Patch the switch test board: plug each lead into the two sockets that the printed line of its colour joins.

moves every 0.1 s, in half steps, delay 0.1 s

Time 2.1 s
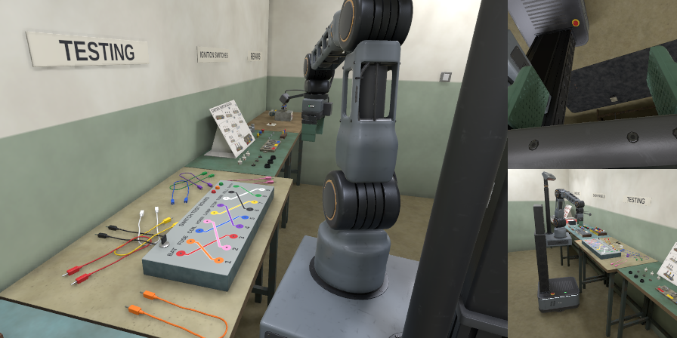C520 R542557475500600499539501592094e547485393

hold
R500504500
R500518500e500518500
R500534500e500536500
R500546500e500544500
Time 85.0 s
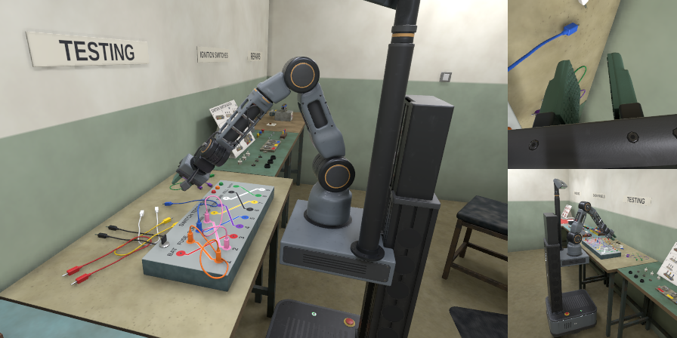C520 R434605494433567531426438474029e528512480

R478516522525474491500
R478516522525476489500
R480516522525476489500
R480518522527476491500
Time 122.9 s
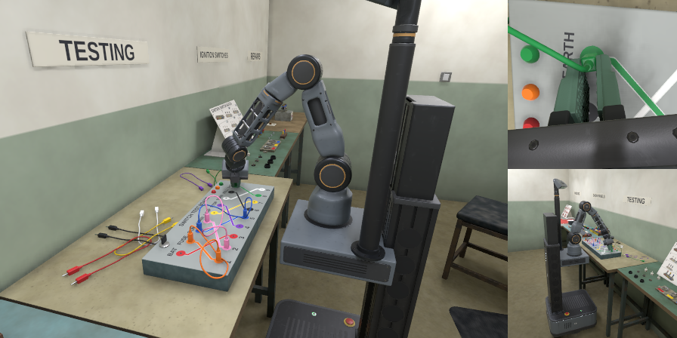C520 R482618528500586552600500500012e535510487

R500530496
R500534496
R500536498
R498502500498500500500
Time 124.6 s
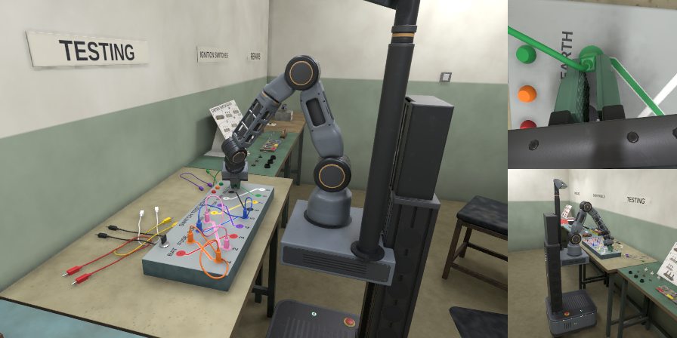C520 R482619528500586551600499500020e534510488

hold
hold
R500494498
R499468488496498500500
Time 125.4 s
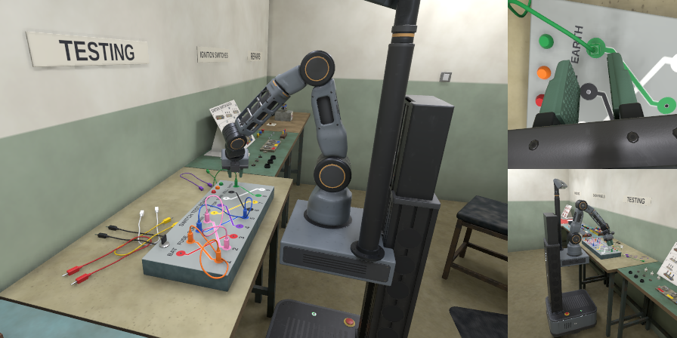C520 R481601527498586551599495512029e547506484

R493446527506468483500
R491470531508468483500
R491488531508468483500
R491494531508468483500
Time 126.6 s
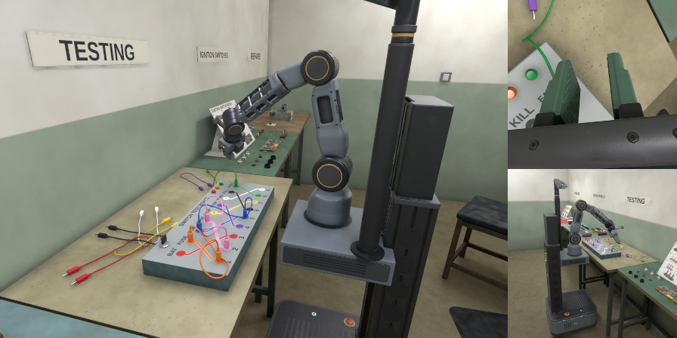C520 R475592546490578562560455566029e546507486

R489500531510470481500
R487498532510470479500
R487498532512472479500
R487500532512472479500
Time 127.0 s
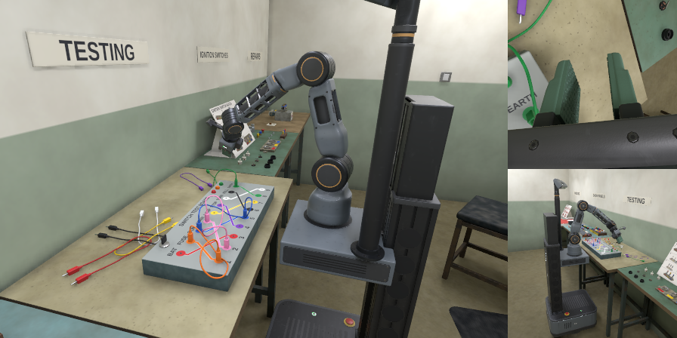C520 R472592554487574566533440573029e542508489

R487502532512472479500
R487506532512472479500
R487510532512472479500
R487510532512472479500
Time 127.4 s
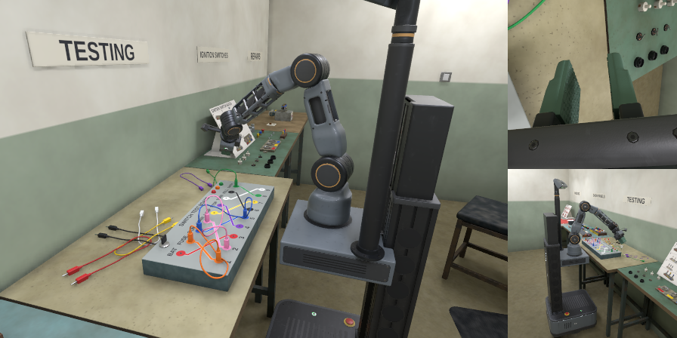C520 R469593560484571569506431572029e539509492

R485510532512474479500
R485510530512474479500
R485510530512474479500
R485510530514474476500
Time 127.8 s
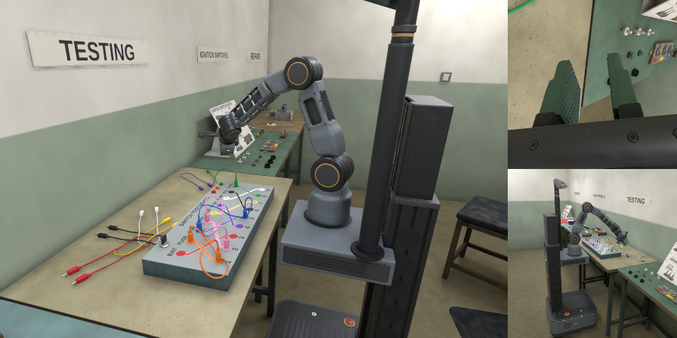C520 R467596566482568571483426565029e535511495

R485512530514474476500
R483510530514474476500
R485510530514474476500
R483510530514474476500
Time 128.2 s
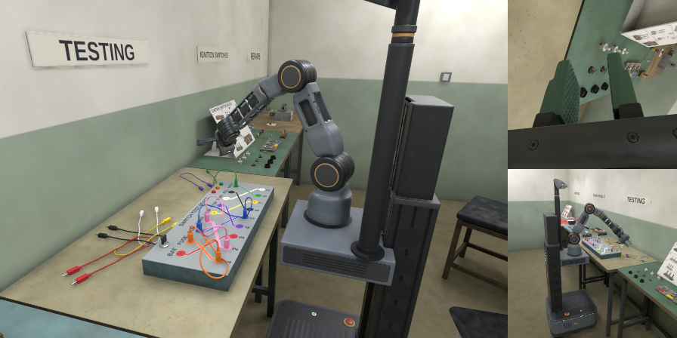C520 R463598574478563574454426550029e530514500

R483512528514474476500
R483512528514476476500
R483514528514476476500
R481514528514476476500
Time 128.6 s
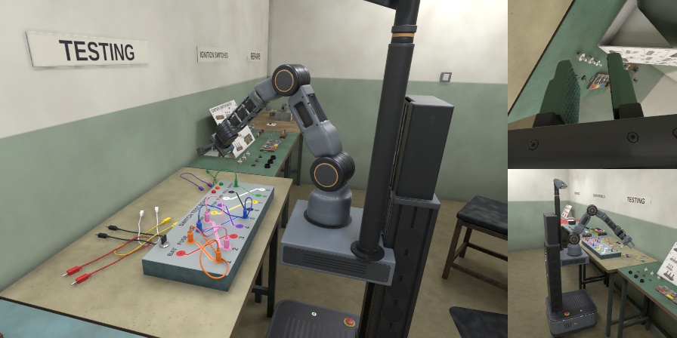C520 R459601580475560576433432532029e526518505

R481516528513476474500
R481516526515478474500
R483516526516478476500
R483514526516478476500
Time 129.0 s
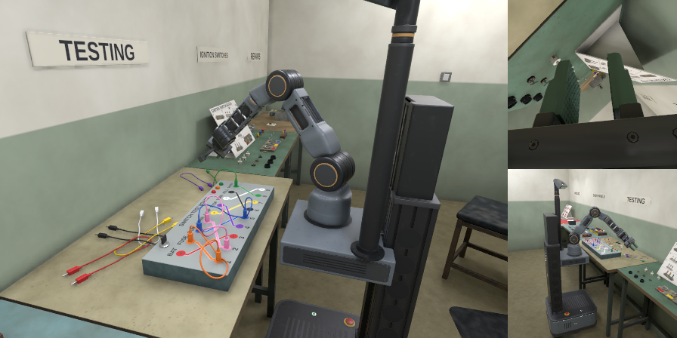C520 R455605586473557578418444512029e522522509

R483516526515476474500
R481518524515476474500
R481516524515478474500
R481516526515480474500
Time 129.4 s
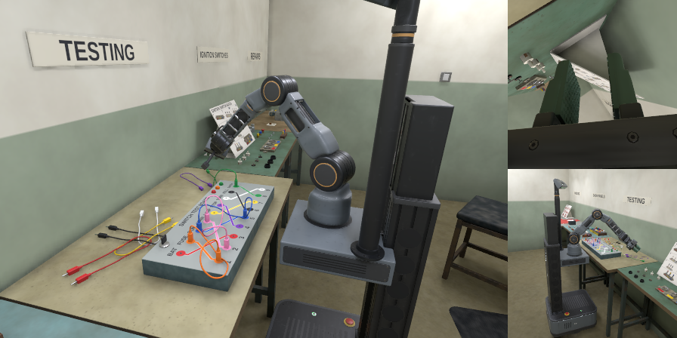C520 R451608591470554579409459493029e519526512

R481518524515480474500
R481522524515478474500
R483526524515478474500
R480536522515480474500
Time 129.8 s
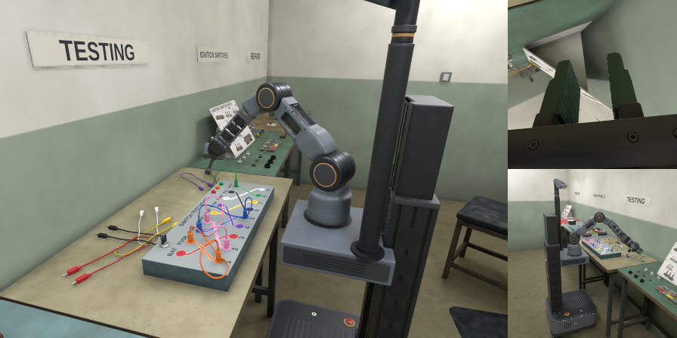C520 R447613597467551580406480474029e515531516

R480544520514480476500
R486546516512484481500
R491540511509490487500
R494524505
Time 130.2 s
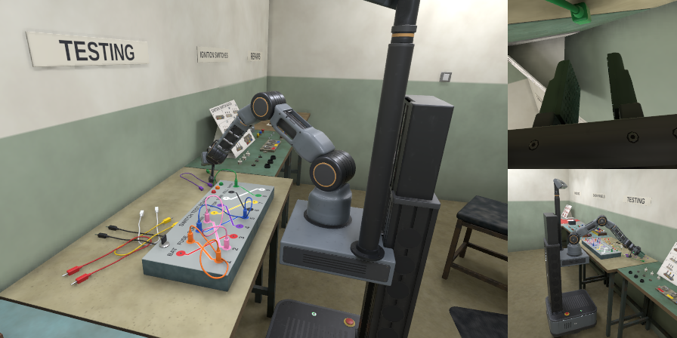C520 R443623601465549580409500460029e510541522

hold
R502500500
hold
R502504500
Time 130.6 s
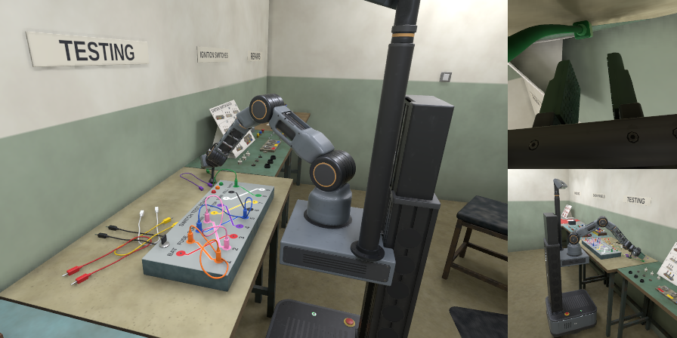C520 R443624601465548580409501459029e509542522

R502512496498500500500
R504524496496500498500
R502528498
R502524500498500500500
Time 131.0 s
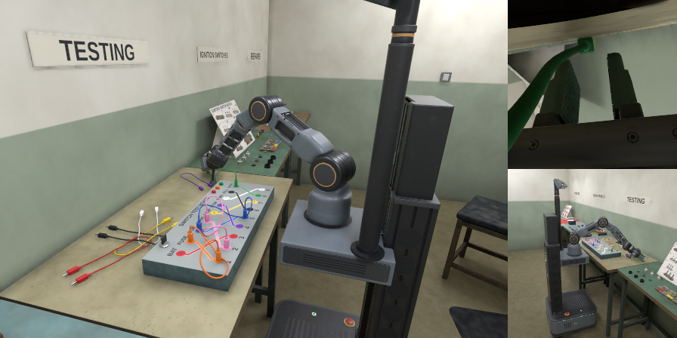C520 R444628601465550579409500459029e509543522

R500514500
R500504500
hold
R500500500500500500471
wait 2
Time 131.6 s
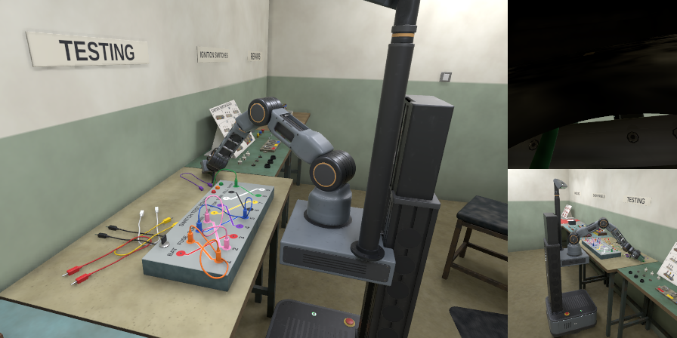C520 R444630601465550579409500459029e508545523

hold
hold
hold
R502492498
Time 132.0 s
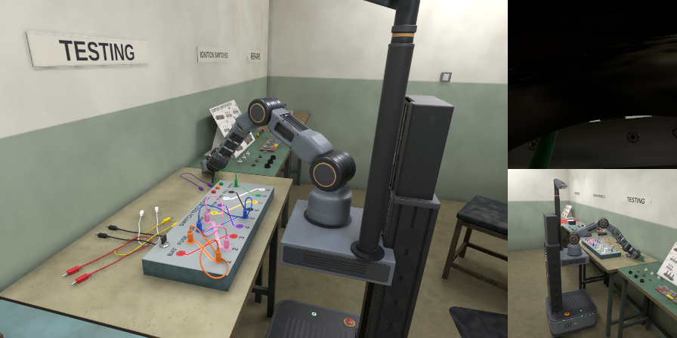C520 R444630601465550579409500459011e508545523

R503466494498500500500
R509438487494502499500
R517426476487504493500
R524428465483506492500
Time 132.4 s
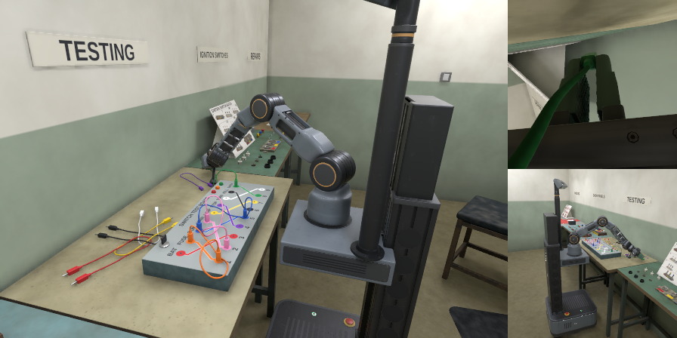C520 R445621599466553578408499460011e513536519

R526440461481506492500
R528450459479506492500
R528458459479506492500
R530464459479506490500
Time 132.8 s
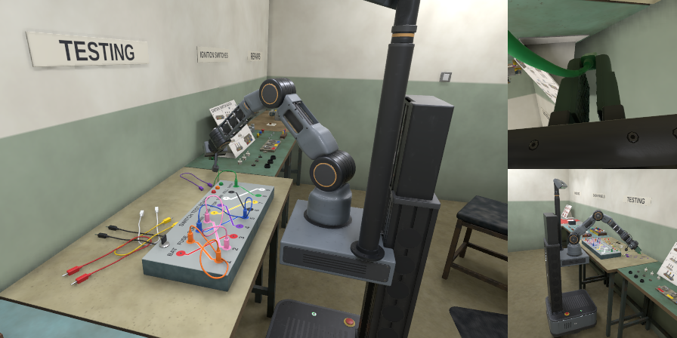C520 R450609591472564571407499464011e518527513

R535468452475506489500
R538472444471508489500
R543474437467508490500
R545476433465508490500
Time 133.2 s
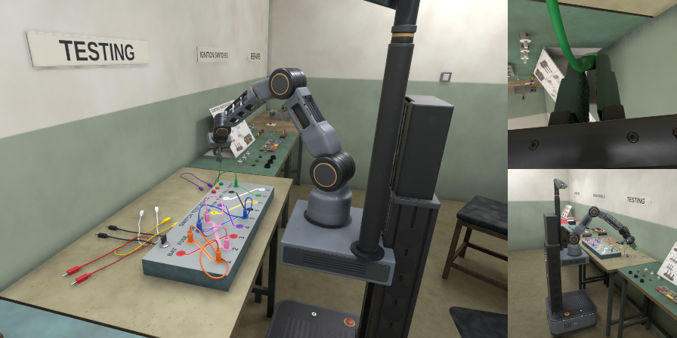C520 R459601579481579558405500469011e528517505

R547478431465510490500
R547478431465510490500
R547476431463508490500
R549476430463508490500
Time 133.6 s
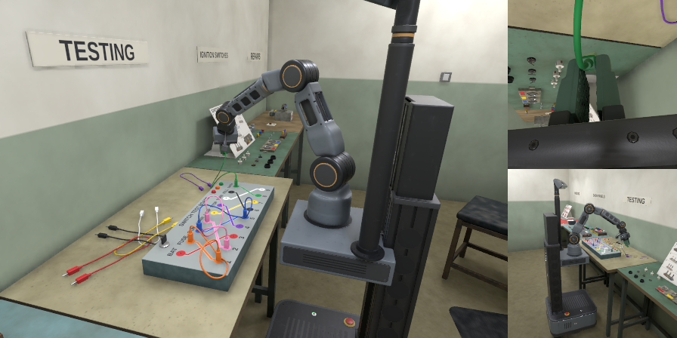C520 R469595564490593537403499476011e536511499

R549480428463510492500
R549484428463510492500
R549490430463510492500
R549494428463510494500
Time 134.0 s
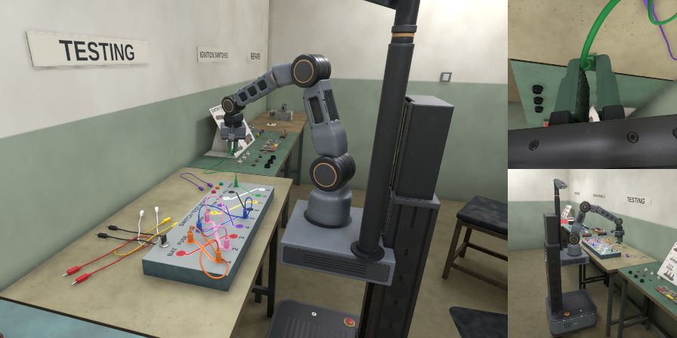C520 R479591549497599511402499483011e543508494

R549498428463510494500
R549500428463508494500
R549504428463508494500
R550510428463510496500
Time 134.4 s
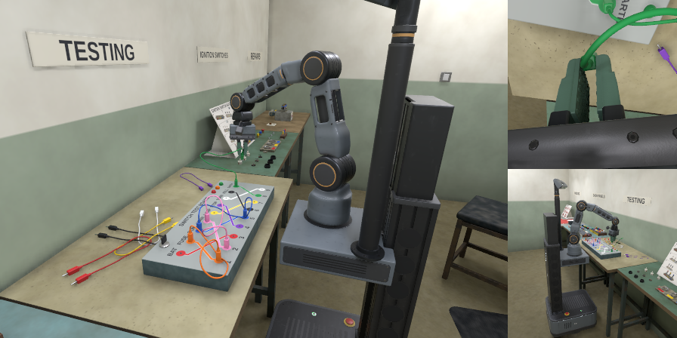C520 R488590535500599488401499489011e548507491

R549528428463510496500
R545550433465508496500
R540572439470506497500
R533580450476506499500
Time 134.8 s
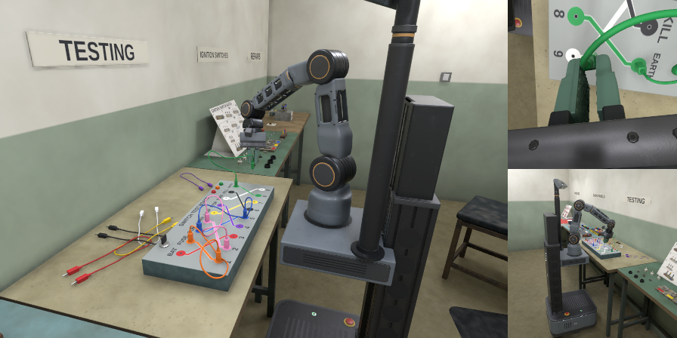C520 R499596520501593462400500496011e551506489

R521570470484504500500
R510552485492502501500
R503526494496502500500
R502508498
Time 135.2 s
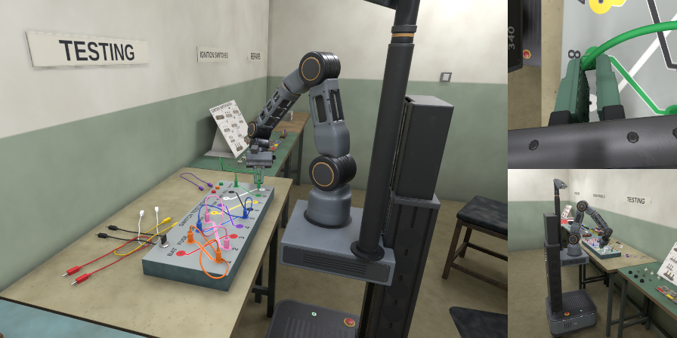C520 R504612512500587450400500499011e546508495

hold
hold
hold
hold
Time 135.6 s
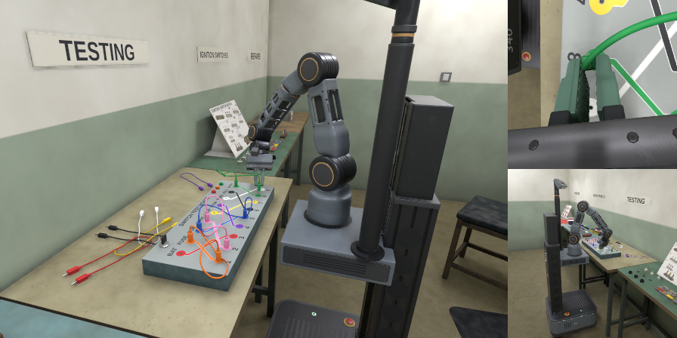C520 R504612512500586450400500500011e546508495

hold
hold
R500500502
R498502504
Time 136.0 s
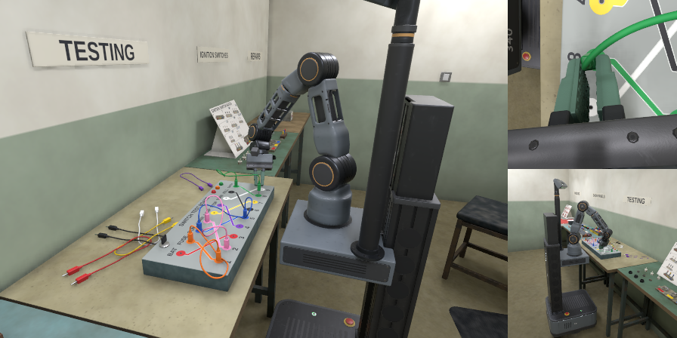C520 R504612512500586450400500500011e546508495

R497506506502498500500
R498508504
R500510500
R500512500
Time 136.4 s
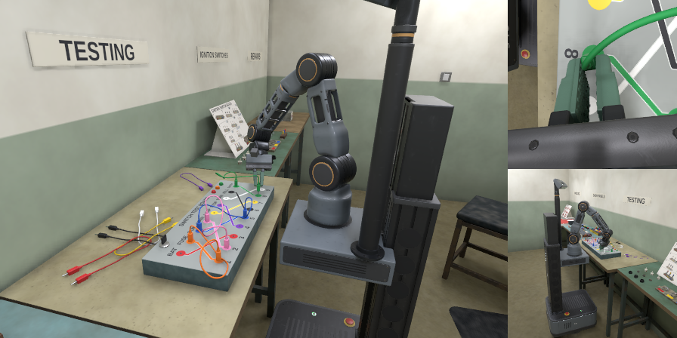C520 R503613513500587450400500499011e545508496

R500512500
R500510500
R500512500
R500514500
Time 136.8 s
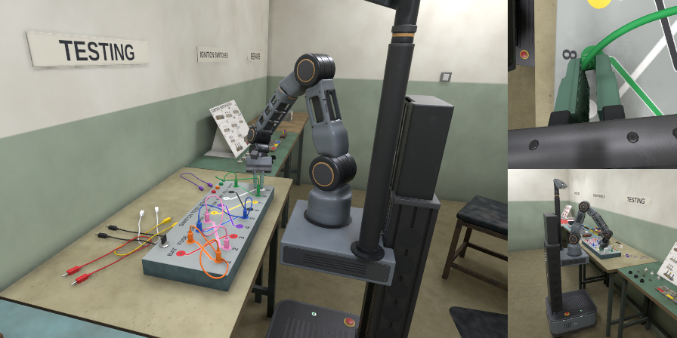C520 R503615513500587450400500499011e543509498

R500516500
R500518500
R500520500
R500522500
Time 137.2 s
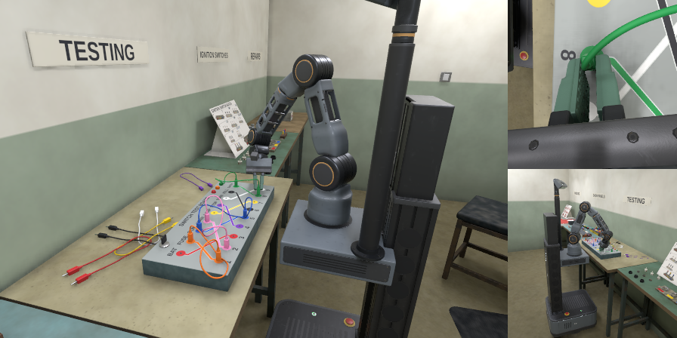C520 R503617513500586449400500499011e542510499

R500522500
R500526500
R500500500502500500500
hold
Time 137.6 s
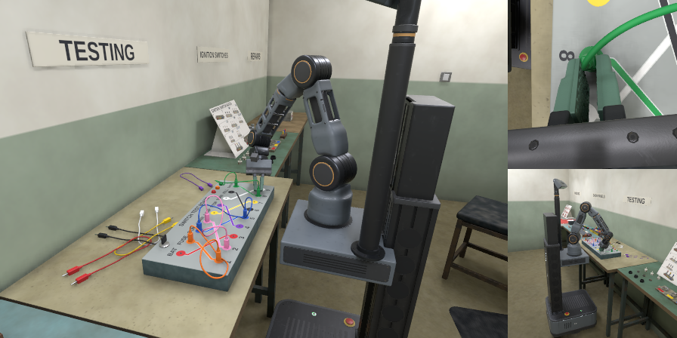C520 R503618513500586448400500499012e541510500

hold
R500496500500500500500
hold
hold
